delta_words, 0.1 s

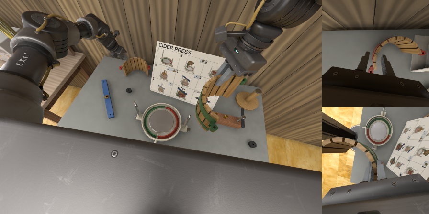R 186 318 261, -22 97 -6, -22 1 98, 11. L -250 595 675, 18 93 32, 87 0 -50, 34. Base. Camera 1497, 0 89 46, 100 0 0

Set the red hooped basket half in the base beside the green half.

R left 55 down 4 near 8 tipnear 1 ccw 10 tipleft 2 close 11 L right 0 B500500500
